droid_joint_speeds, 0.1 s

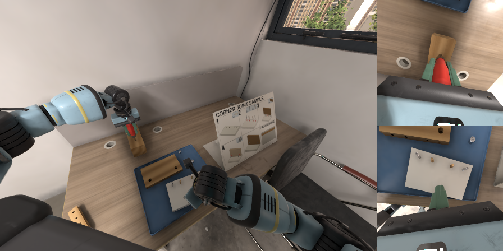R joints 73 12 -72 114 -142 97 22, 394 44 71, 25 22 -94, 88 -47 13, 0. L joints 109 54 -89 77 -93 84 -114, 576 410 131, 1 1 -100, -68 73 0, 27. Torso joints 415. Base. Camera 192 20 580, 73 18 -66, 23 -97 0

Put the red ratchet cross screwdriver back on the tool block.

[0.00, 0.00, 0.00, -0.01, 0.00, 0.00, 0.00, 1.00, -0.04, -0.01, -0.01, -0.03, -0.01, -0.05, -0.01, 1.00, 0.000, 0.000, 0.000, 0.00]
